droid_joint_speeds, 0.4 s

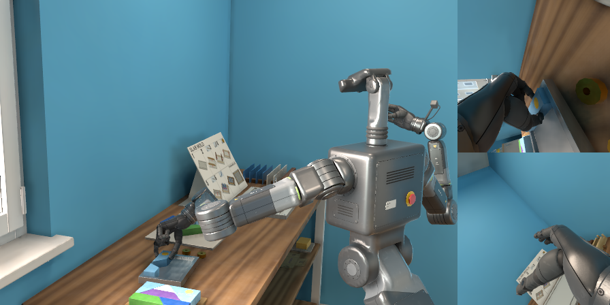R joints -1 43 75 135 -85 63 -106, 282 -399 461, 63 77 8, 73 -62 29, 96, tips 15 -12 123, 21 106 124, 4 106 125, -13 107 122, -28 104 102. L joints 51 62 -62 100 22 -104 55, 425 504 36, -38 50 -77, -79 -61 -1, 19, tips 15 -23 124, 14 -69 125, 7 -45 63, -10 -43 56, -22 -42 51. Torso joints 298. Base. Camera -971 1384 736, 76 -62 -21, -63 -78 2

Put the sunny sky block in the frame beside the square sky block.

[0.00, 0.00, 0.00, 0.00, 0.00, 0.00, 0.00, 0.00, 0.000, 0.000, 0.000, 0.000, 0.000, 0.000, 0.000, 0.000, 0.000, 0.000, 0.000, 0.000, 0.000, 0.000, 0.000, 0.01, 0.00, 0.00, 0.00, 0.00, -0.01, -0.01, 0.82, -0.004, 0.038, 0.008, -0.005, -0.036, 0.008, 0.000, 0.000, 0.000, 0.000, 0.000, 0.000, 0.000, 0.000, 0.000, 0.000, 0.000, 0.000, 0.000]
